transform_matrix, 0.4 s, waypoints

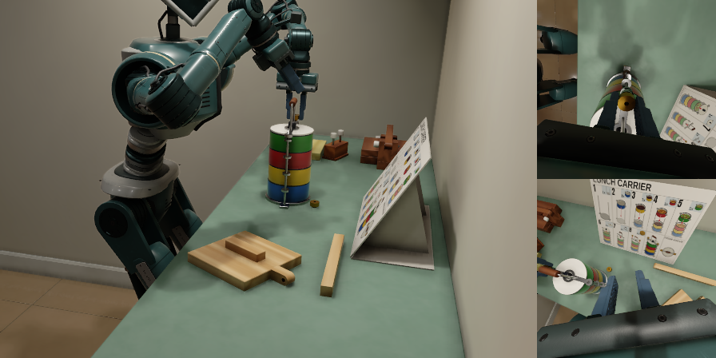R 396 -184 357, 52 30 -80, 50 -87 0, 29. L 357 100 225, 0 0 -100, 100 -4 0, 25. Base. Camera 602 -1523 590, -18 93 -32, 98 20 4
right matrix: 0.692 0.501 0.519 0.396 0.402 -0.865 0.300 -0.184 0.599 0.001 -0.800 0.357; gripper: 0.029
left matrix: 0.037 0.999 -0.004 0.357 0.999 -0.037 0.001 0.100 0.001 -0.004 -1.000 0.225; gripper: 0.025
base: 0.000 0.000 0.000

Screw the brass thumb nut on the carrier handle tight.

right matrix: 0.692 0.501 0.519 0.396 0.402 -0.865 0.300 -0.184 0.599 0.001 -0.801 0.357
left matrix: 0.332 0.943 -0.004 0.357 0.943 -0.332 0.002 0.100 0.001 -0.004 -1.000 0.225; gripper: 0.017
